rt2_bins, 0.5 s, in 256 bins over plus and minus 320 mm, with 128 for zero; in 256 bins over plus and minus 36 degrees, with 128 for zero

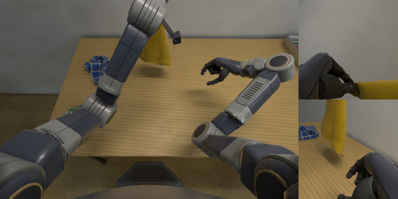R 491 -245 982, -3 45 -89, 90 39 17, 21, tips 15 21 124, 15 72 125, 6 43 75, -10 40 66, -21 39 60. L 644 -26 1217, 78 25 -57, -58 65 -50, 0, tips 15 -42 126, 16 -55 127, 6 -45 63, -10 -43 56, -22 -42 51. Base. Head 0 60. Camera 101 -1 1479, 49 0 -87, 0 -100 0

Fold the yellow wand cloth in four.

0 128 128 128 128 128 128 199 128 128 128 128 128 128 128 128 128 128 128 128 128 128 128 127 135 128 75 116 157 255 128 128 128 128 128 128 128 128 128 128 128 128 128 128 128 128 128 128 128 128
